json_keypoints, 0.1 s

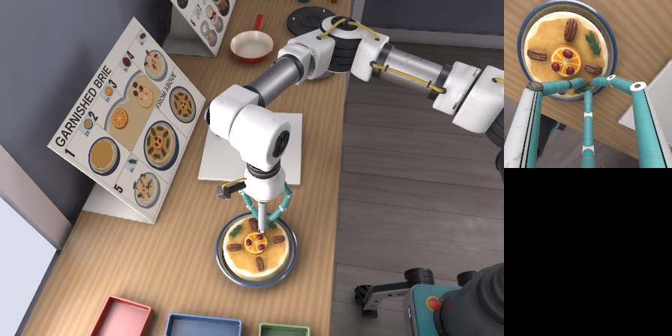R 585 -72 60, 0 0 -100, -4 -100 0, 15, tips 0 -13 199, 12 7 199, -13 8 199. Camera 548 341 841, 8 -58 -81, -100 -8 -5
{"arm": {"points": [585.4, -72.0, 179.7, 586.1, -54.4, 59.7, 584.8, -89.5, 59.7], "thumb": [0.0, -12.8, 199.3], "index": [12.0, 7.1, 199.1], "middle": [-12.8, 7.9, 199.3]}}

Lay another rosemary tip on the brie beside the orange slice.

{"arm": {"points": [585.4, -72.6, 174.5, 586.0, -62.4, 54.5, 585.2, -82.7, 54.5], "thumb": [0.0, -11.8, 199.3], "index": [11.0, 6.0, 199.1], "middle": [-11.8, 6.9, 199.3]}}
